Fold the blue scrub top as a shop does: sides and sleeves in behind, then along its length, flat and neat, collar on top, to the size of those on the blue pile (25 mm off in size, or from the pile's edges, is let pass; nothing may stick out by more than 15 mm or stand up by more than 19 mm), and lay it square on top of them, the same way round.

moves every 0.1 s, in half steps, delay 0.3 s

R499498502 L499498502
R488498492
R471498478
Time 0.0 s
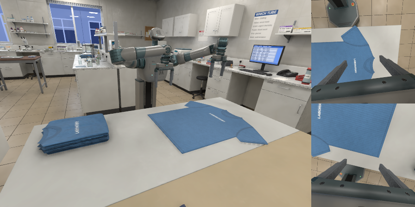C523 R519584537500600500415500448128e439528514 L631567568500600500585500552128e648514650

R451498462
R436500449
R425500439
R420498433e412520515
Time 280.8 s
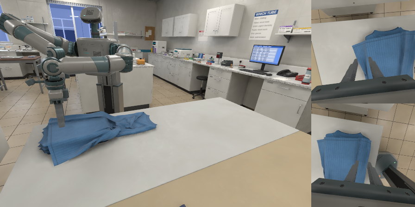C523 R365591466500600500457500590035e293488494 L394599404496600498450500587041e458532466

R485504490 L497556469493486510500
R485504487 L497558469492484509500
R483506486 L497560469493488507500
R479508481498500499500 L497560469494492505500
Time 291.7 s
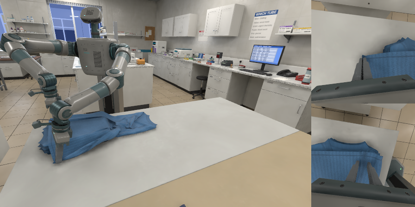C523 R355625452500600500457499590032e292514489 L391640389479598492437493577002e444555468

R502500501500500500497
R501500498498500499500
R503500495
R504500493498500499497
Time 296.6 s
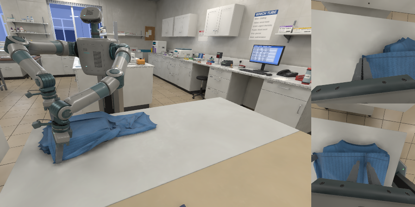C523 R360623441500600500457500590028e299517487 L391640389480598492437493577002e444555468

R510462492
R511452498
R509446504
R508444520
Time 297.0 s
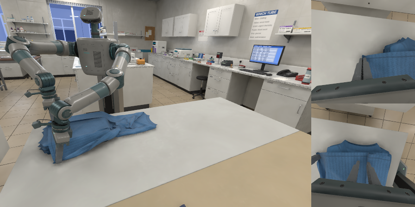C523 R362620439500600500457500590028e301516486 L391640389479598492437493577002e444555468

R505442535
R505440554e479448513
R503440567501500498500e475444515
R500442575
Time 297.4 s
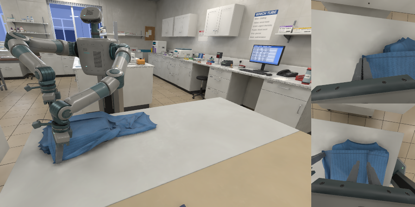C523 R364611441500600500457500590028e300510487 L391640389479598492437493577002e444555468

R498446578
R496452577
R494458576
R493462578
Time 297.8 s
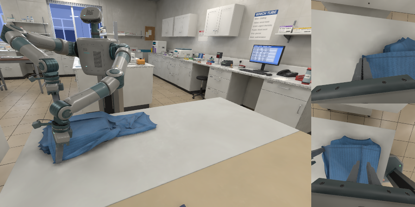C523 R364602452500600500457501590028e295500490 L391640389479598492437493577002e444555468

R492466576
R490470578
R489472577e480466518
R487476576
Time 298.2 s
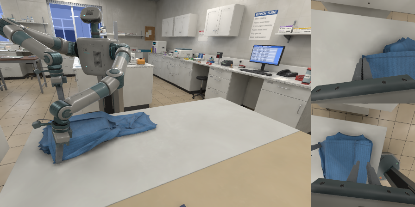C523 R363596464500600500457501590028e291493493 L391640389479598492437493577002e444555468

R489478570
R491486549
R495492528
hold
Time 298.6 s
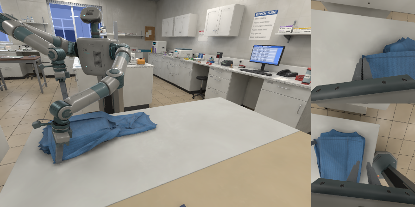C523 R362592476500600500457501590028e288487497 L391640389480598492437493577002e444555468

hold
hold
R499498502 L498490503
L496480502498502499500
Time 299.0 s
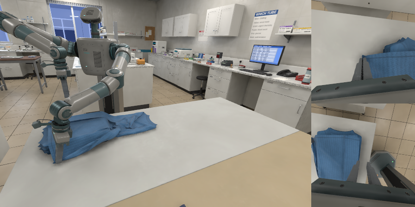C523 R361591479500600500457500590028e287486497 L391640389480598492437493577002e444555468

L493470503
L492462502497504498500
L489456502495504497500
L489452502495506497500
L488448504495506497500
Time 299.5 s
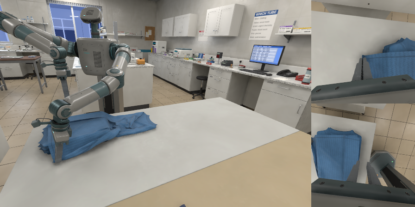C523 R361591479500600500457500590028e287486497 L391637389480598492437494578002e445553468

L488444504
L484438506497504498500
L482436509497504498500
L477434513495506497500
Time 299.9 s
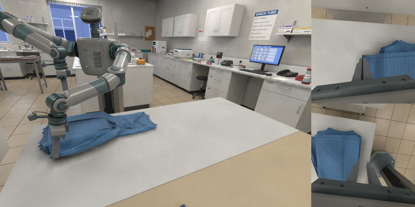C523 R361591479500600500457500590028e287486497 L389630388482598490440497580002e447549467

L477434516495506497500
L475438519493506496500
L474442524492506494500
L473446530490508493500
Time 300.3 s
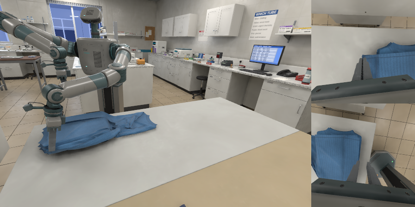C523 R361591479500600500457500590028e287486497 L386620389483598488442500581002e449544466

L469448535490508493500
L467452538488506492500
L467462541488506492500
L470472540488506492500
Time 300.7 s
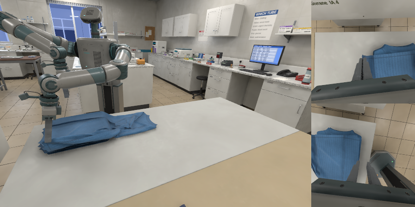C523 R361591479500600500457500590028e287486497 L382611393485598484445506583002e451539465

L473482540487506491500
L476492539485504490500
L477498538485504490500
L478500536485504490500
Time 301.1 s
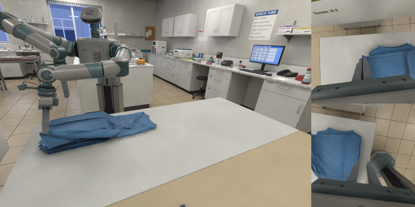C523 R361591479500600500457500590028e287486497 L377605399489597477448514584002e453536465

L481502535486502488500
L483504532488502489500
L485506529488502489500
L486508524488502492500
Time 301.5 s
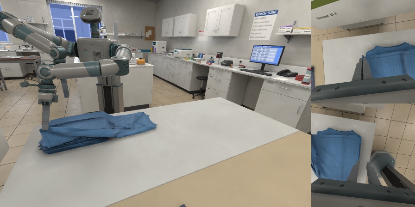C523 R361591479500600500457500590028e287486497 L373605405494595469451524584002e452535465

L488508521490502493500
L492506516
hold
hold
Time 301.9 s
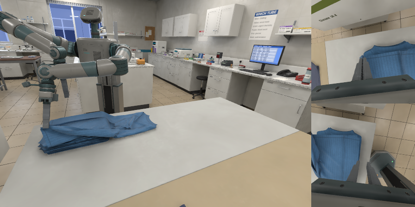C523 R361591479500600500457500590028e287486497 L371606408498593464453531582002e451535465

hold
hold
hold
L499498502
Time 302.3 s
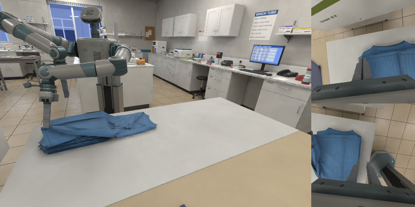C523 R361591479500600500457500590028e287486497 L370607410500592461454534582002e450536465

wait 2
R506500509 L498502506498500499500
R513500516 L497506512498500496500
R524502526 L494512520496500495500
R529502532 L490514525497500493500
R533502537 L490518529496500492500
R536502539 L489522531497500491500
R540504541 L489526531497500491500
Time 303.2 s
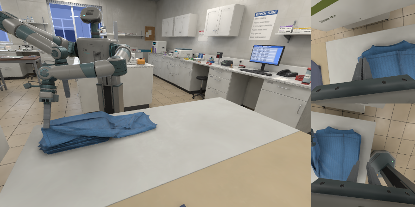C523 R363591481500600500457500590028e289485497 L369608412501592460455536581002e449536465

R540504544e547494491 L489528531498500492500
R542504545e549492492 L493530529498500492500
R540504544499500502500e546494493 L493532529498502492500
R538504540e542500492 L492532526
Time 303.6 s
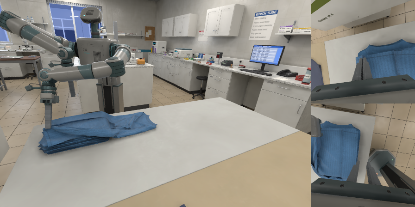C523 R369592487500600500457500590028e296485495 L368612416506591459456540581002e445538465

R535504538e539502493 L493530522499502494500
R529502532e531500494 L495526518499500494500
R525502527 L495522514499500494500
R515500517 L496514509
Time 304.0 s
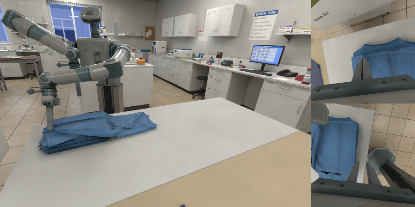C523 R376593494499600500457500590028e304483494 L366618420509590458459542581002e442541465

hold
R501498506
hold
hold
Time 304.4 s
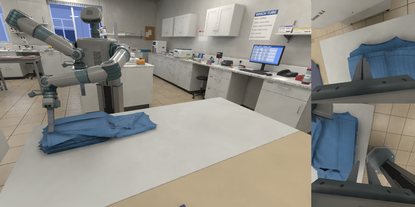C523 R380593498499600500457500590028e308483494 L366621422512590457460543581002e440543465

L494498505
L487498508
L482498509
L480498508
L484498506
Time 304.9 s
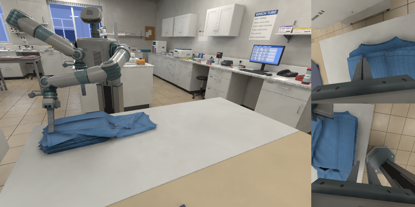C523 R380593498500600500457500590028e308483494 L365621422512590457460543581002e439543465

hold
hold
hold
hold
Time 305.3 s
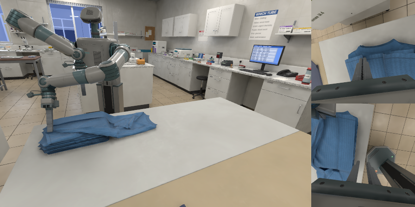C523 R380593498500600500457500590028e308483494 L363622423512590457460543581002e437543465

hold
L499496504500500500527
L498496506
L497496508
L496496509
L495494511500498500500
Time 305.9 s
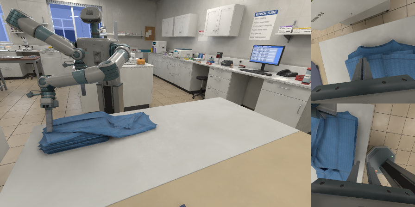C523 R380593498500600500457500590028e308483494 L362622424512590457460543581029e437543465

L495494514
L494492515503498499500
L494492515503500499500
L493490517504500501500
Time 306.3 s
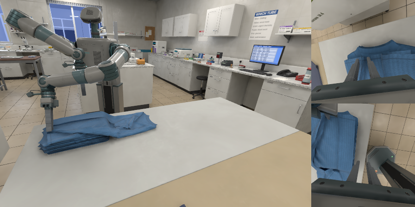C523 R380593498500600500457500590028e308483494 L362621425512590458460543581029e436543465

L493490522
L495488521504500501500
L496484519506500502500
L500476517508498503500
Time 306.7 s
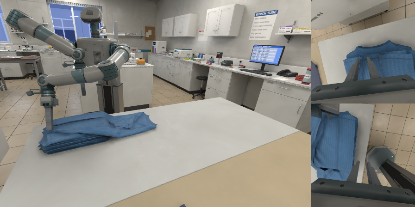C523 R380593498500600500457500590028e308483494 L361620427512591459459542581029e436543465

L506470516511498505500
L510462517511496505500
L513454516513496506500
L518452517514494505500
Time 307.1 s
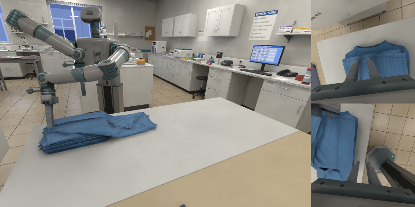C523 R380593498500600500457500590028e308483494 L360618430511592462459539582029e436542465

L526450515514492505500
L541450514514490505500
L555450511514488507500
L573448506514486507500
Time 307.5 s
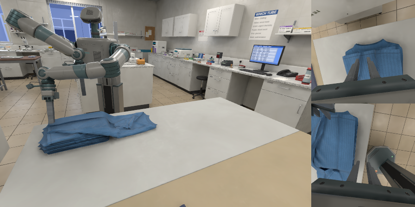C523 R380593498500600500457500590028e308483494 L362612432509594468456532584029e440538464

L587448504514486507500
L598450501514486507500
L602456499514486507500
L605464499515486506500
